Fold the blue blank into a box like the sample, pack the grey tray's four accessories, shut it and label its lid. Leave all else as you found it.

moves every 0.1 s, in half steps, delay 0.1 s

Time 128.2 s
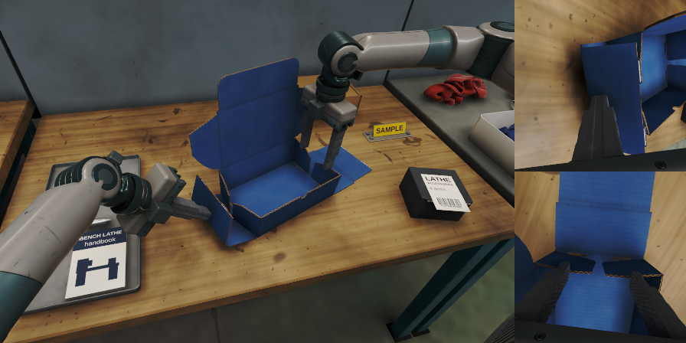C543 R546636410500600500556500417082e631567423 L483641363555572541558431543000e441583251

hold
R506520499 L501514498507500490540
L500524497514500481540
R506522499 L506522502518500476540
R503524500 L519506511518500476516
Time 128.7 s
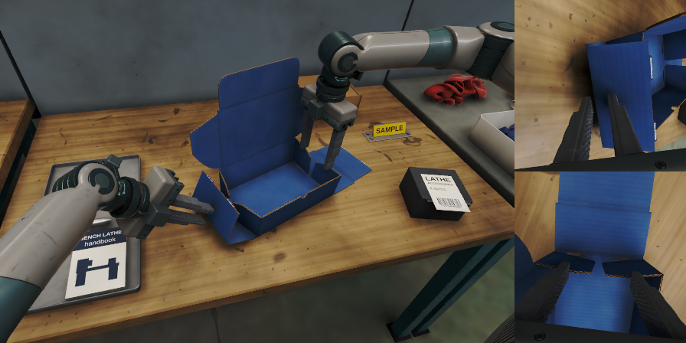C543 R547636410500600499556500417083e631567423 L483643363559567544554426541046e442588249

L529488521513500482500
L535476526508500489500
L537468527
R504524501 L537468527500502500500e497486528
L531470533496502505500
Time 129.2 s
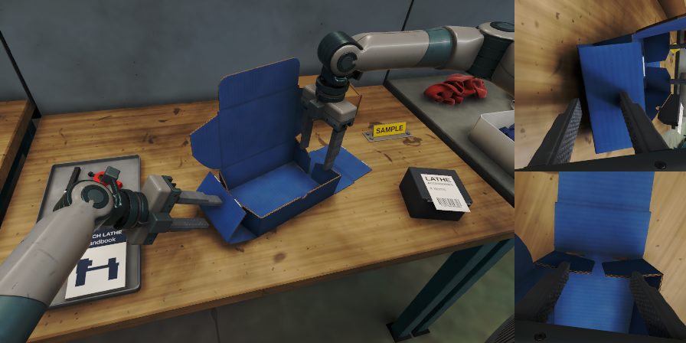C543 R547636410500600499556499417082e631567423 L487641366565558549546418535052e443591250

L525472541496500509500
L530476544495492516500
L538480546497484525500
L552486544499478532500
L558492543502476538500
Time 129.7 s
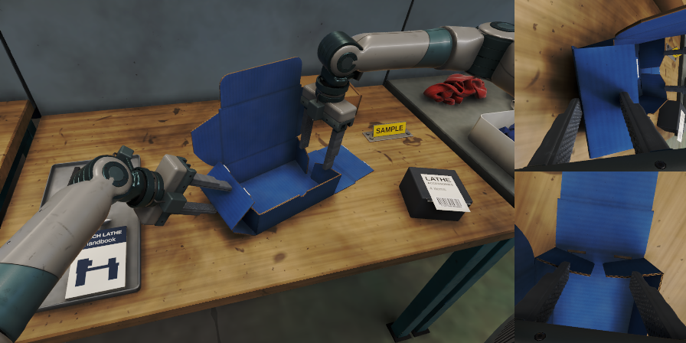C543 R546636410500600500556500417082e631567423 L491636373557565550552424539053e442583256

L558498540502476541500
L552506538501476546500
L538512536500478547500
L526518532498480546500
L515522526500486534500
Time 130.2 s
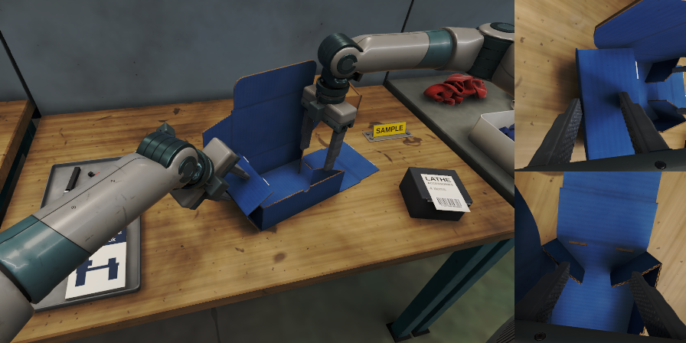C543 R547637410500600500556500417082e631568423 L499633379527578557565442548052e442574267

hold
hold
hold
L502524514
hold
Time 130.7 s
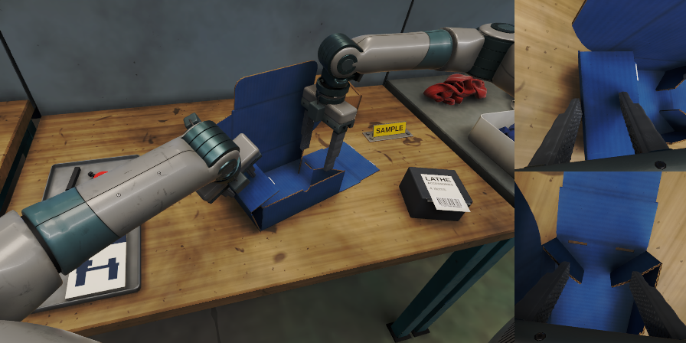C543 R547637410500600500556500417082e630568423 L500633380515581557569450552052e443572272

hold
L502518511
R501516498 L501512508501500498500e500498503
R508516503 L502504504e500494500
R514514508 L502498501e500496497
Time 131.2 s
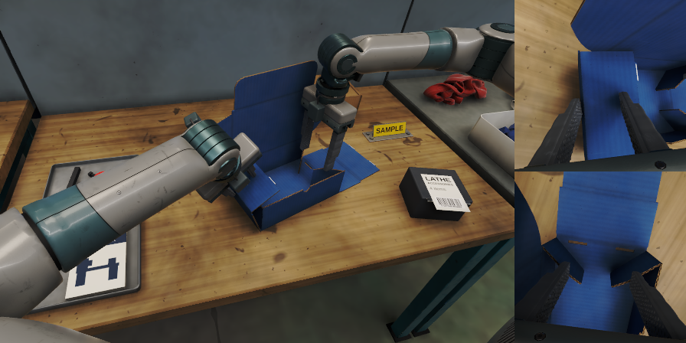C543 R547637410500600500556500417082e631568423 L501633380516581556569450552052e443571273

R522514511 L500496500
R527514515
R531516515
R529516514500502497500 L503498500
R523518512
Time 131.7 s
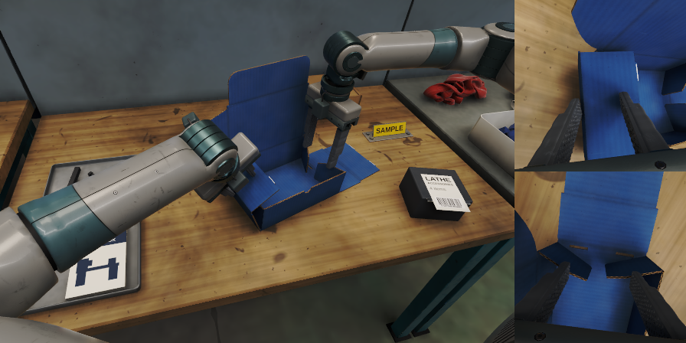C543 R550636412499600500556501417082e635567423 L500632380516580557569449552052e443571272

hold
R511520505
hold
hold
hold
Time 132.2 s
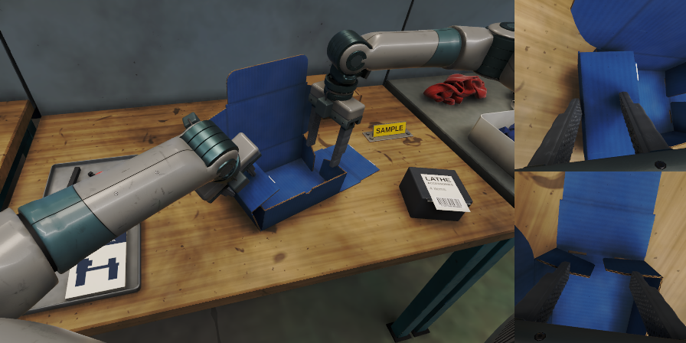C543 R551636413499600500556501417082e636567423 L500632380516580558569449552052e443571272

hold
L502500501499500502516
hold
hold
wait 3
L503502502501504496500
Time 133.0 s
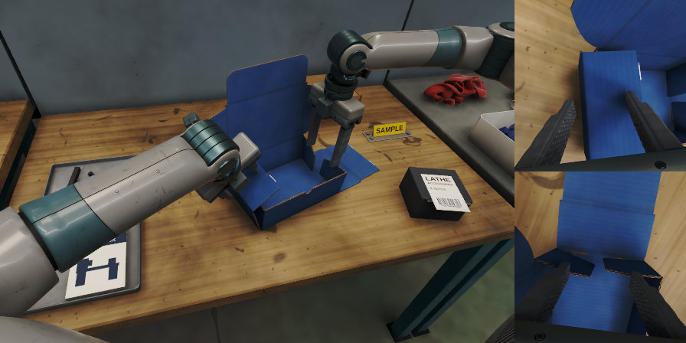C543 R551636413499600500556501417082e636567423 L500632380515581557569450552068e443571272

L505504506507510488500
L506508509509514482500
L505508511511512481500
L503510512511508481500
L503510512510504483500
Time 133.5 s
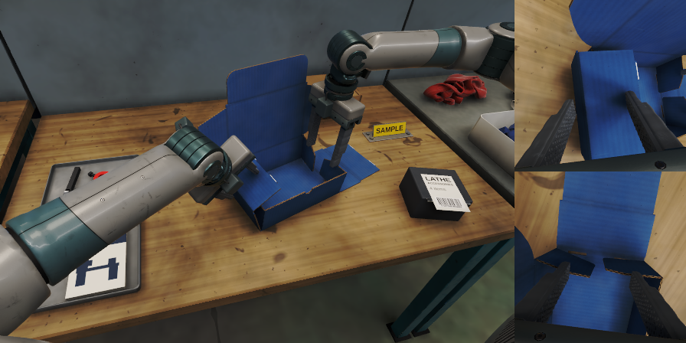C543 R551636413499600500556501417082e636567423 L501633381527576560567441545068e442574267

L505510514506502485500
L505510514504502488500
L503508512502502491500
hold
hold
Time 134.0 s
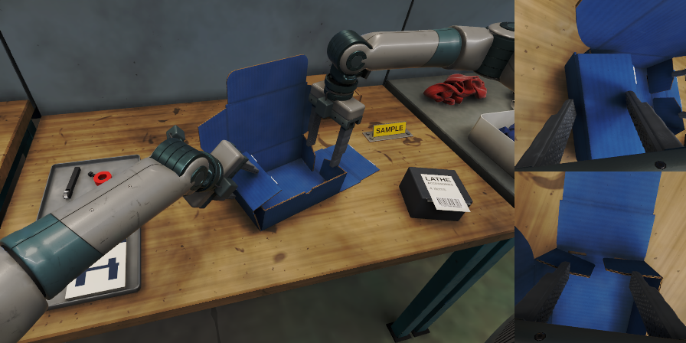C543 R551636413499600500556501417082e636567423 L502635383535571561562434541069e442577266

hold
hold
R506520502498502499480 L503500502500500500484
R506524502 L508502509498498503500
R506522499 L515502513496498509500
R504522498 L518500516494496515500
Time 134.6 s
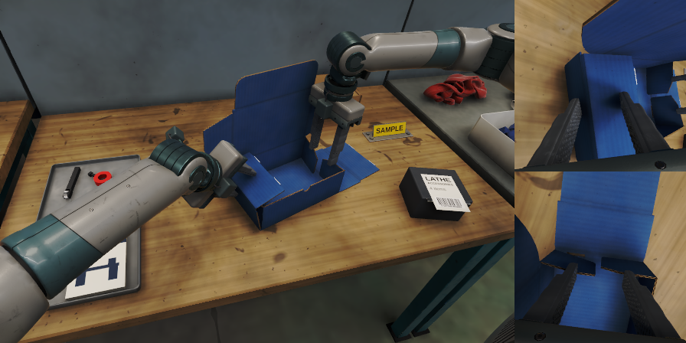C543 R551637413500600500555500417062e636568423 L502635384534571561562434542053e442577268

R506524499 L515500516492496521500
L511504518491496526500
L506506519489494532500
L501518523488492543500
L496526529490490554500
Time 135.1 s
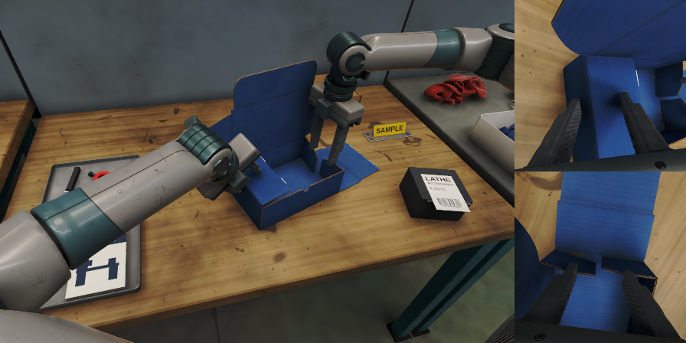C543 R551637413500600500555500416062e636568423 L504636386521579557571447547053e445573279

L491538536493488564500
L487544538497488568500
R504524498 L486548539499490569497
L484548535501492566500
R504524498500498500500 L481542529507496555500
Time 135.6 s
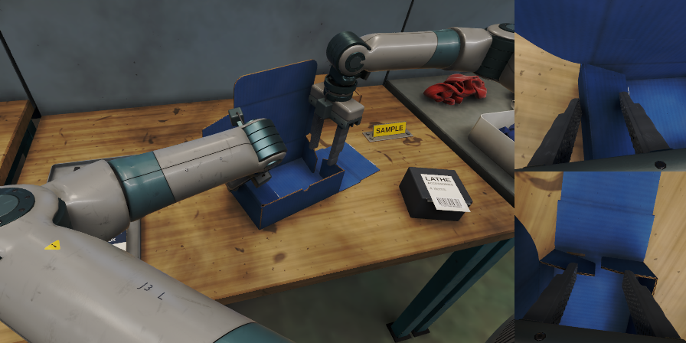C543 R552637413500600500555500416062e636568423 L502642392482582554582482554050e454572301

L477538521510498544500
L470528507513498529500
L466518495513498519500e501516498
L474508491509500512503e494510488
L485504494505500506500e494504491
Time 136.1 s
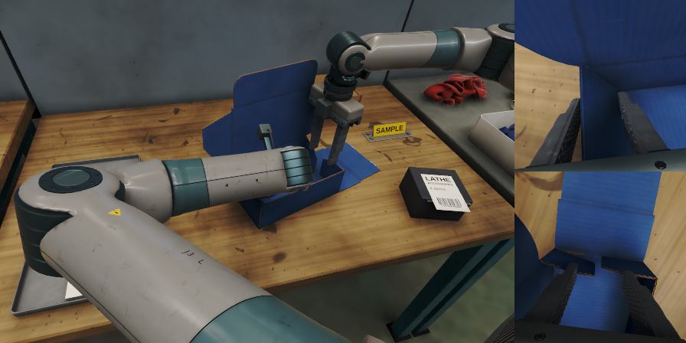C543 R552637413500600500555500416062e636568423 L497648395462572558583499556051e458576306

Le498504496
hold
hold
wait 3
R500500500500500500500
hold
